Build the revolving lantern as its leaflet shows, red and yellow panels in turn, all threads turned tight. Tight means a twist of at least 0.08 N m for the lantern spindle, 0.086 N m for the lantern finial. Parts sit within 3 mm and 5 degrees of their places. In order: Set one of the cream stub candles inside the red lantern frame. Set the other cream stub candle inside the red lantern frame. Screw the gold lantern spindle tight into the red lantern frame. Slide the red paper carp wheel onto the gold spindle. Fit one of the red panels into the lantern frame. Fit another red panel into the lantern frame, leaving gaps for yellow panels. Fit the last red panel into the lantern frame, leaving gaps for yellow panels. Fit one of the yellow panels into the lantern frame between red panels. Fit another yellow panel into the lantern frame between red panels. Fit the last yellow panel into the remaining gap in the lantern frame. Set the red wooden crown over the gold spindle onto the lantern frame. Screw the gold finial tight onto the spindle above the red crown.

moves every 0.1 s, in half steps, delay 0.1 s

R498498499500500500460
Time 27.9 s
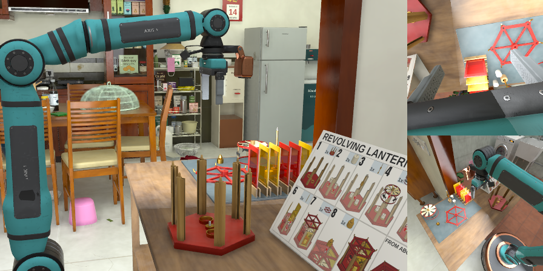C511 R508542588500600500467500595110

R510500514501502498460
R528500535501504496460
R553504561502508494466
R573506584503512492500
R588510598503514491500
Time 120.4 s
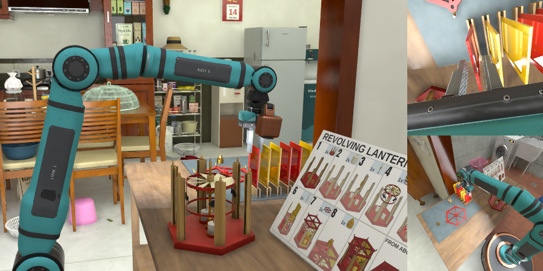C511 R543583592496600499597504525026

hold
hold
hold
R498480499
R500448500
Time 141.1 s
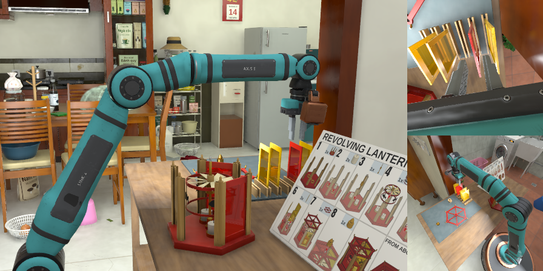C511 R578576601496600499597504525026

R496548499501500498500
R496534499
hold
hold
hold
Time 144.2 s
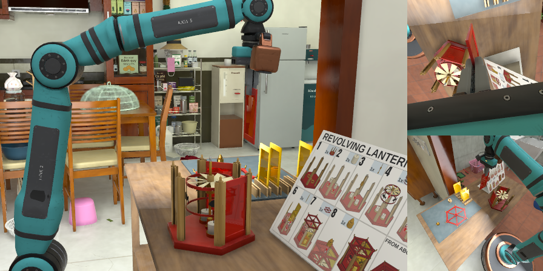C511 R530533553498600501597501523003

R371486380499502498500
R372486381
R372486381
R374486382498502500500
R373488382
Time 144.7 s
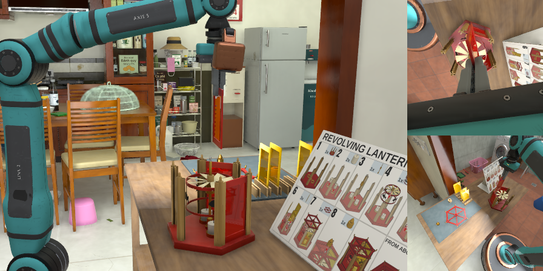C511 R506530530500600501598500522003

R379498386
R389512395
R412536419
R439552443498500500500
R466546470
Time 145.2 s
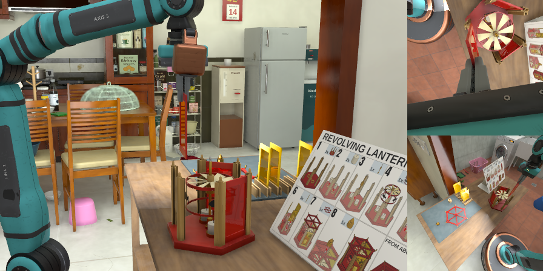C511 R486534512500600501598500521003

hold
hold
hold
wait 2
R496504499
R496510499500502500500
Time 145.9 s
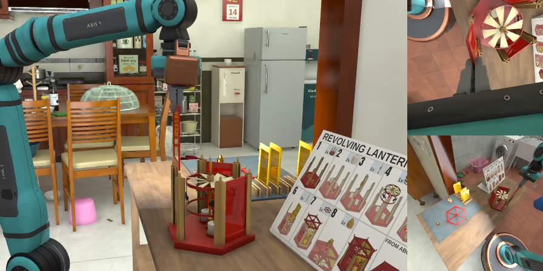C511 R485538510500600500598500521003

R496516499
R498516502
R498516502
R498514502
R498514500
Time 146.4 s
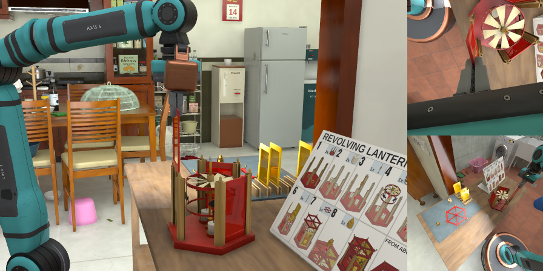C511 R485541510500600500598500521003

R498512500
hold
hold
hold
hold
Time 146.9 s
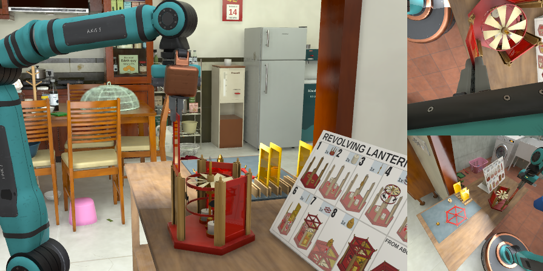C511 R485543510500600500598500521003

hold
hold
R496498501
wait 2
R498526502
R498556502
R498588502
R498604502
R498614502
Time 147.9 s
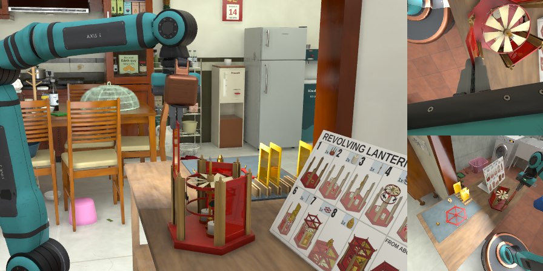C511 R485552510500600501598500521003

R498616502
R498614502
R498606500
R498592500
R498572500
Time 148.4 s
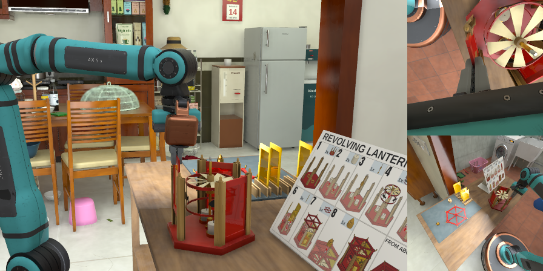C511 R485574510500600501598500521003

R498546502
hold
hold
hold
R498502500
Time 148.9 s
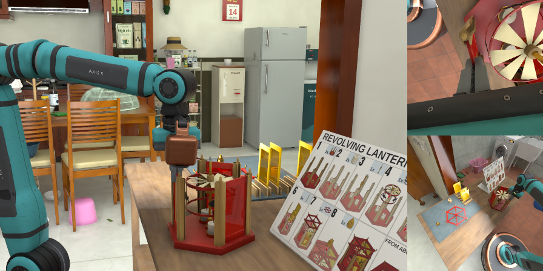C511 R485581510500600500598500521003

hold
R498502500500500500523
hold
hold
hold
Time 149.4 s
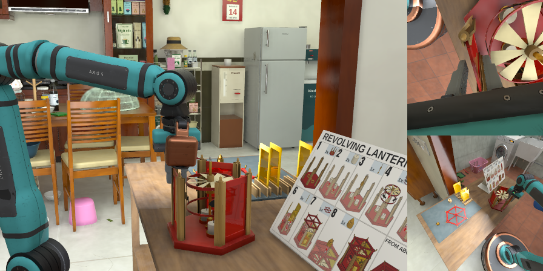C511 R485582510500600500598500521026

R498492500
R498466500
R501434504
R515406524
R535394548
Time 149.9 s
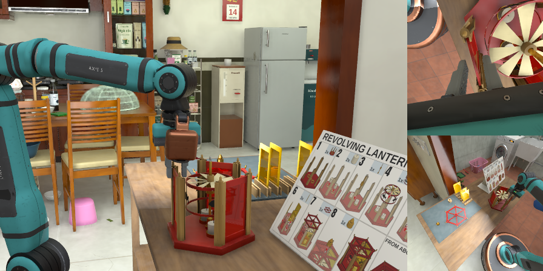C511 R485574511500600500598500520026

R561410578500498502500
R579434601
R591462618
R597484626502498502500
R599496628
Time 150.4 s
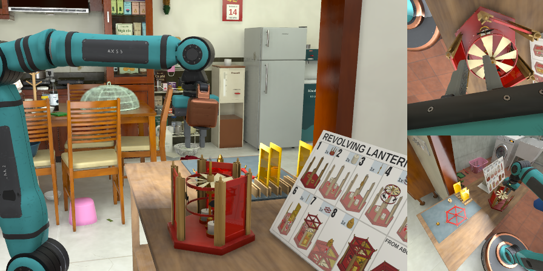C511 R500562529499600499598501521026

R600504631502498502500
R600506631
R599506631502498500500
R599508630502498500500
R599508630502498500500
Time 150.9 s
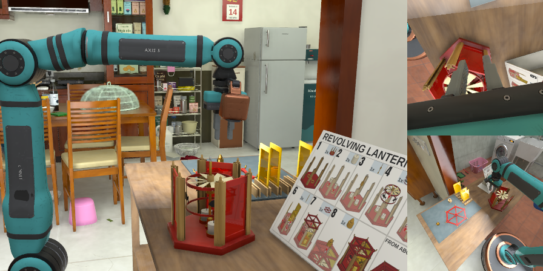C511 R519563553498600499597502523026

R601508631
R600508631502498500500
R600508631500498502500
R600510629
R594520622500498502500
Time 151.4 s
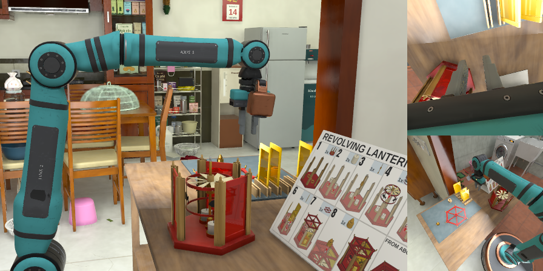C511 R539565578496600499597504524026

R584532610502498500500
R563548586
R544556561
R525544533
R511526515
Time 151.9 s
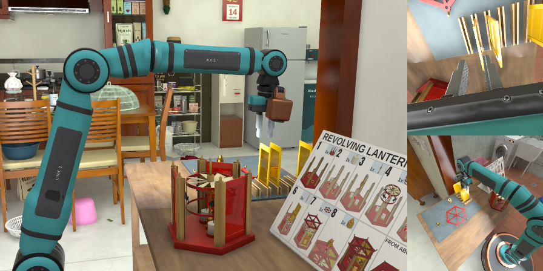C511 R551573594496600499597504525026

hold
hold
hold
hold
R498518499
R498538499
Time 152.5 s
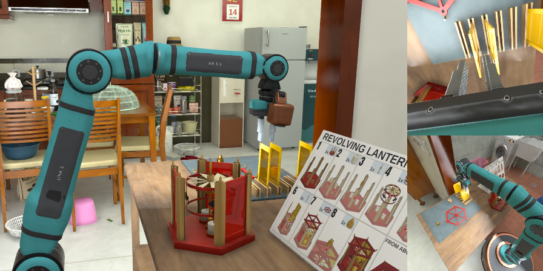C511 R552575594496600499597504525026

R498550499
R498550499
R496534499
hold
hold
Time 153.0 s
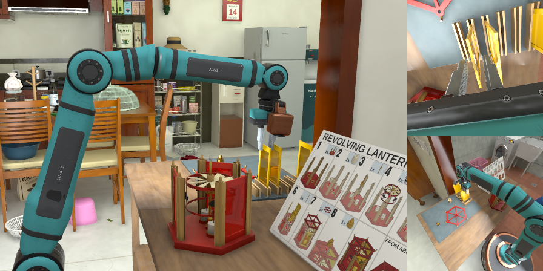C511 R552583594496600499597504525026

hold
hold
R498498499500500500474
hold
hold
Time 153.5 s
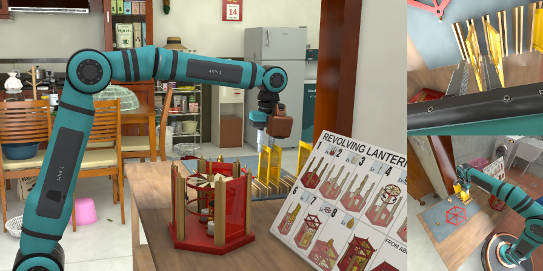C511 R551584594496600499597504525003

hold
R500478500
R500446500
R498406491
R494374476
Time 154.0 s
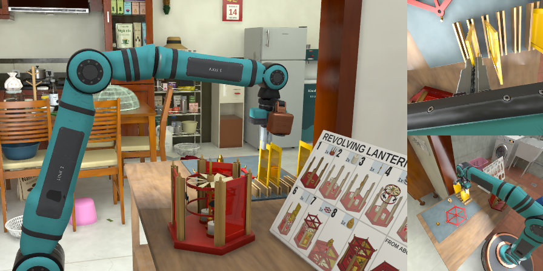C511 R552578594496600499597504525003

R484362448
R472368416
R463384387501500498500
R454400366501502498500
R448414356
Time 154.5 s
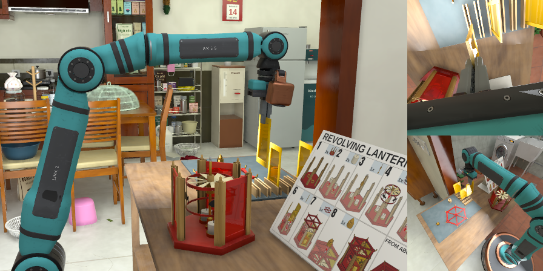C511 R547554579497600500597503524003

R448426350499502498500
R446432348499502498500
R446434346499504498500
R444434346499504498500
R445434347
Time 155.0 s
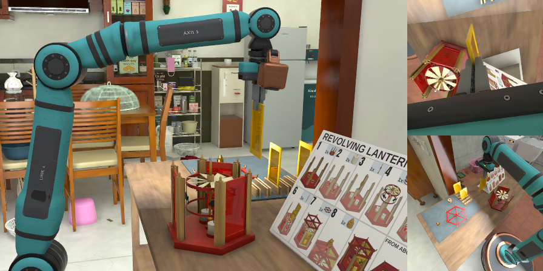C511 R538541550499600501597501523003

R446442347499502498500
R448452352499502498500
R453478372
R463512403
R475532437
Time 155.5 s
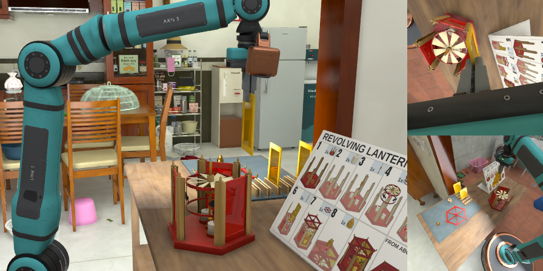C511 R528534523500600501598500521003

R487530468
hold
hold
hold
hold
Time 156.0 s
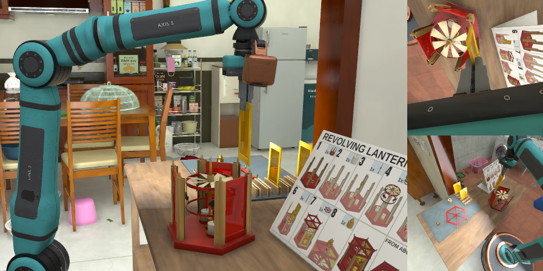C511 R527538519500600500598500521003

hold
R498504502
R497510503500502498500
R497516503
R495516503
R496516501
R498514502
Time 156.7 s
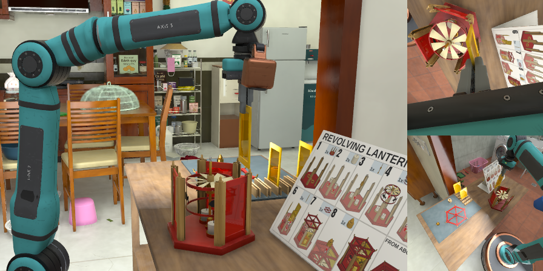C511 R527540519500600500598500521003

R498514502
R498510502
R498508502
hold
hold
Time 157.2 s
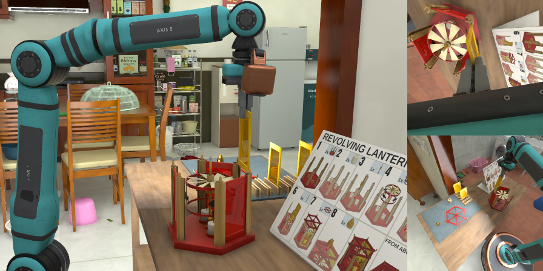C511 R527543519500600500598500520003

hold
hold
R498526502
R498556502
R498586502
R498602502
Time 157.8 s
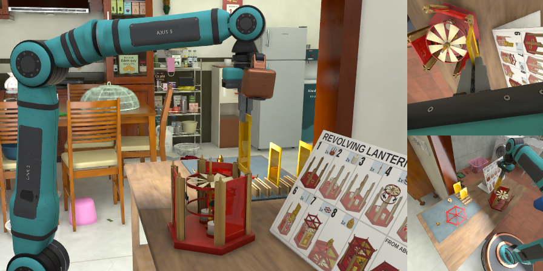C511 R527548519500600500598500521003

R496612501
R496616501
R496614501
R498606502
R498590502
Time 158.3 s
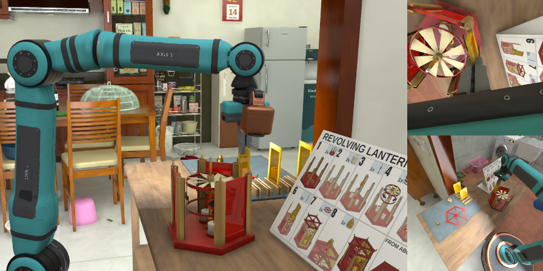C511 R527570519500600500598500521003

R498570502
R498544502
R498522502
hold
hold
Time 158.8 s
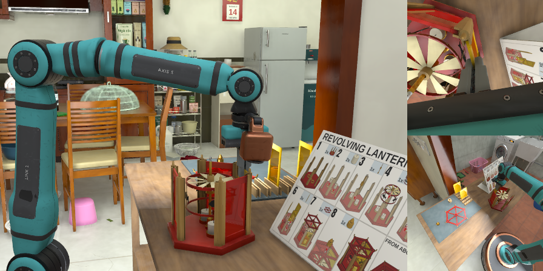C511 R527581519500600500598500521003

hold
R498502502500500500523
hold
hold
hold
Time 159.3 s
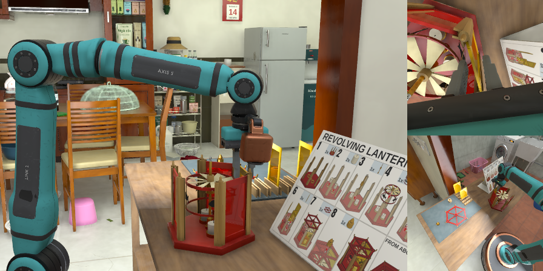C511 R527582519500600500598500521026

R498478502
R498448502
R505418515
R516398542
R531404576
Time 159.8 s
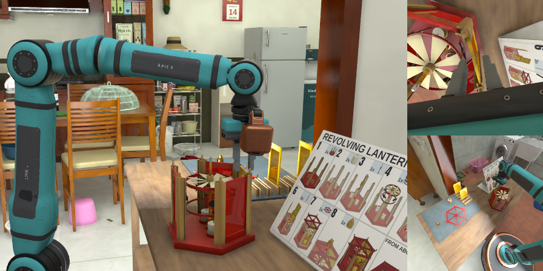C511 R528572521501600500598499520026

R545428608500498502500
R554458630
R559484644501496504500
R562500649
R561510651
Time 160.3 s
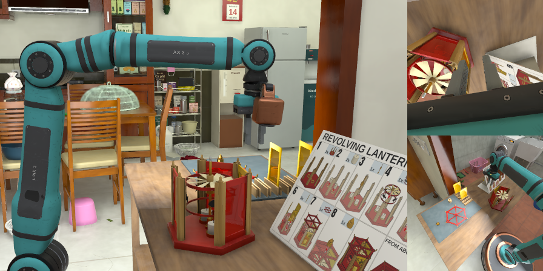C511 R538564544499600500598501522026

R560514651502498502500
R561516652500498502500
R561516652500496502500
R563518651
R559518646501498502500
